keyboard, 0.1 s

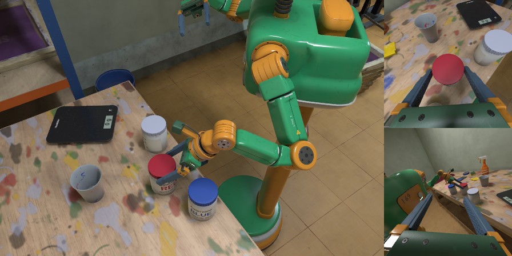R 8 519 896, 4 14 -99, -90 44 3, 80. L -74 696 469, -65 75 12, 19 1 98, 80. Camera 791, 0 75 66, 100 0 0

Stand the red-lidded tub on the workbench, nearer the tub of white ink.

L> d4 s1
